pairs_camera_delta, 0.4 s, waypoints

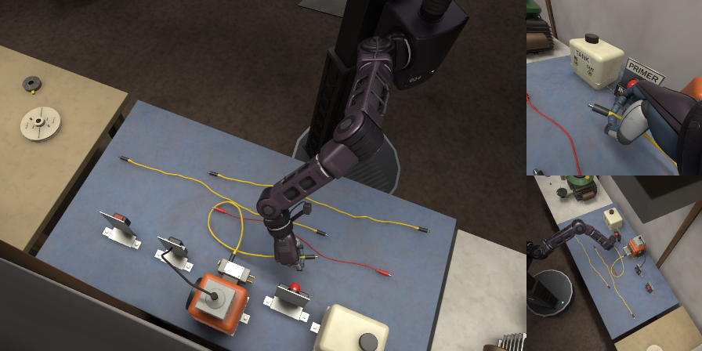R 104 223 1118, 44 40 81, -5 91 -42, 0, tips 15 30 90, 16 45 92, 5 37 55, -9 35 49, -18 34 44. Base. Camera 1197, 2 -42 -91

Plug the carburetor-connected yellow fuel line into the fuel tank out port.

position x=+24 y=+1 z=-4 rotation rx=-0.3 ry=+6.3 rz=+15.7 grip=+1 thumb thumb_x=+0 thumb_y=+4 thumb_z=-2 index index_x=+1 index_y=-4 index_z=-2 middle middle_x=+0 middle_y=+0 middle_z=-1 ring ring_x=+1 ring_y=+1 ring_z=-2 little little_x=+0 little_y=+0 little_z=+0 | base forward=+0 left=+0 turn_left=+0.0
